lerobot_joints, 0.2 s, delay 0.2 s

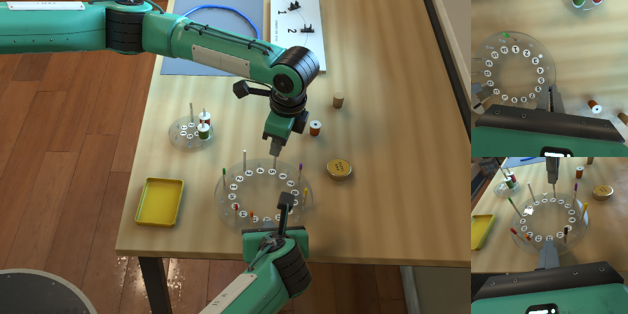R joints 75 27 -93 73 -51 45 -68, 690 -3 35, 2 79 -61, 100 -2 0, 0. L joints 75 20 -69 61 71 -102 13, 726 165 73, -10 4 -99, 43 90 0, 5. Torso joints 546. Camera 575 -606 918, 6 67 -74, 100 -9 0
{"right_j1.pos": 75.3, "right_j2.pos": 27.3, "right_j3.pos": -93.0, "right_j4.pos": 72.5, "right_j5.pos": -50.8, "right_j6.pos": 44.6, "right_j7.pos": -68.3, "right_grip.pos": 0, "left_j1.pos": 74.6, "left_j2.pos": 19.8, "left_j3.pos": -69.4, "left_j4.pos": 61.4, "left_j5.pos": 71.3, "left_j6.pos": -101.9, "left_j7.pos": 12.6, "left_grip.pos": 4, "t1.pos": 546.1}

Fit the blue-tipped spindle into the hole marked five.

{"right_j1.pos": 75.2, "right_j2.pos": 27.0, "right_j3.pos": -93.4, "right_j4.pos": 72.1, "right_j5.pos": -51.2, "right_j6.pos": 44.6, "right_j7.pos": -68.2, "right_grip.pos": 0, "left_j1.pos": 74.3, "left_j2.pos": 19.6, "left_j3.pos": -69.5, "left_j4.pos": 61.0, "left_j5.pos": 71.0, "left_j6.pos": -101.5, "left_j7.pos": 12.4, "left_grip.pos": 20, "t1.pos": 545.6}
